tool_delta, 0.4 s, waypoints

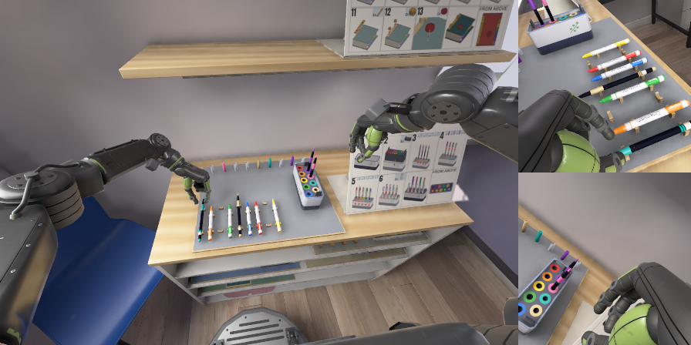R 261 311 377, 0 100 1, -14 -1 99, 13, tips 20 24 125, 21 61 126, 5 43 114, -9 34 64, -20 35 59. L -205 531 383, 5 92 -39, -99 0 -13, 4, tips 21 -32 125, 21 -64 126, 5 -37 69, -9 -34 64, -20 -36 59. Base. Camera 586, 0 72 70, 100 0 0

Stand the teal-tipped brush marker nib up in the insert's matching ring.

R500500500500500500501t500501500i500500500m500500500r500500499l501499501 L514501540500510501499t500500500i500500500m500500500r500501500l501500501 B500500500
